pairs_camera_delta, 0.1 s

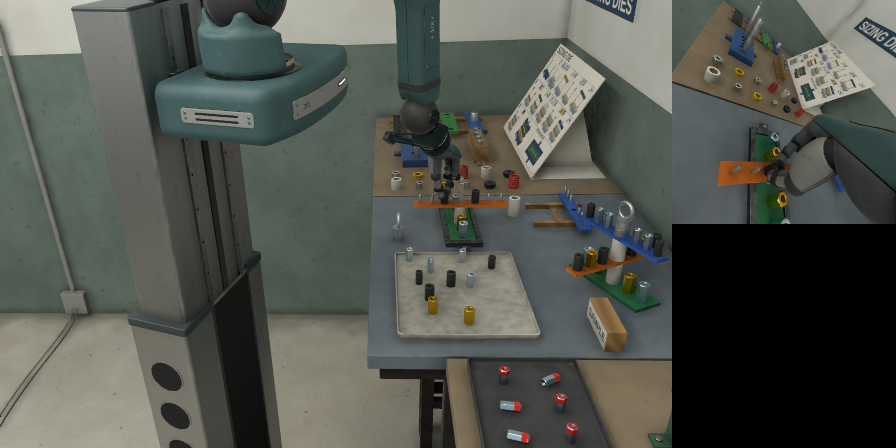R 245 -74 1378, 9 90 43, 66 -37 65, 5, tips 16 32 124, 16 60 126, 7 45 63. Base. Camera 662, -4 -89 -46

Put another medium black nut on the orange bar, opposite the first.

position x=+0 y=+0 z=+0 grip=+3 thumb thumb_x=+0 thumb_y=-3 thumb_z=+0 index index_x=+0 index_y=+3 index_z=+0 middle middle_x=+0 middle_y=+0 middle_z=+0 | base forward=+0 left=+0 turn_left=+0.0
